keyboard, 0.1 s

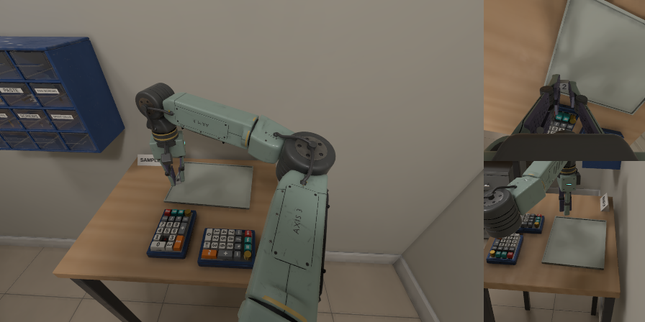R -201 438 473, 0 100 1, 97 0 23, 15. Base. Camera 511, 0 62 78, 100 0 0

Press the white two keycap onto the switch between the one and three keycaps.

> d1 s29 e3 x5
